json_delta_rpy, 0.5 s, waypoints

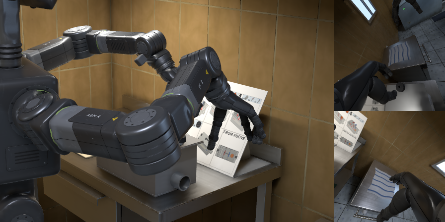R 428 -335 274, 0 0 -100, 100 0 0, 96, tips 15 -12 123, 21 106 124, 4 106 125, -13 107 122, -28 104 102. L 472 -25 247, 0 0 -100, -59 81 0, 41, tips 15 -19 124, 24 -75 125, 7 -75 125, -10 -40 61, -21 -39 56. Base. Camera -317 -1337 723, 47 83 -29, 87 -49 1

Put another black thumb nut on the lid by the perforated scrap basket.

{"right": {"position": {"x": 0.2, "y": -0.1, "z": -0.1}, "thumb": {"thumb_x": -0.1, "thumb_y": 0.0, "thumb_z": 0.0}}, "left": {"position": {"x": 0.3, "y": 0.9, "z": 1.2}, "rotation": {"roll": 0.1, "pitch": 0.0, "yaw": 0.0}, "thumb": {"thumb_x": -0.3, "thumb_y": -0.2, "thumb_z": 0.0}, "index": {"index_x": 0.0, "index_y": -0.2, "index_z": 0.0}, "middle": {"middle_x": 0.0, "middle_y": -0.2, "middle_z": 0.0}, "ring": {"ring_x": -0.2, "ring_y": -0.3, "ring_z": 4.5}, "little": {"little_x": 0.0, "little_y": -0.1, "little_z": 3.0}}, "base": {"forward": 0.1, "left": -0.1, "turn_left": 0.0}}
